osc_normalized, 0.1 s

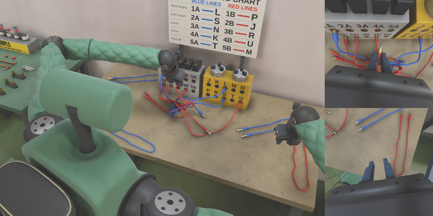R 677 -333 178, 32 27 -91, 65 -76 0, 27. L 787 234 142, 47 0 -88, 1 -100 0, 12. Base. Camera -256 -527 1076, 58 49 -65, 62 -78 -3

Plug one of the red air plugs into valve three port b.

[0.000, 0.000, 0.000, 0.000, 0.000, 0.000, 0.51, 0.019, 0.063, -0.012, 0.001, 0.001, 0.096, 1.00, 0.000, 0.000, 0.000]
